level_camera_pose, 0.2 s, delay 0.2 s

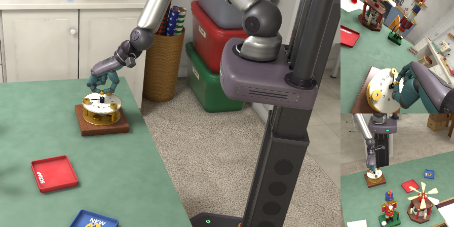R -137 865 1443, -2 100 -1, -100 -2 -2, 2, tips 17 34 107, 18 57 109, 6 45 62, -10 43 55, -23 42 50. Base. Camera 977, 6 54 84, 99 -11 0
R466716611498600499400498498002t500500500i500500500m500500500r500500500l500500500 B500500500

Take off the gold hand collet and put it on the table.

R454721596497600499404497528000t501510494i502489494l501500501
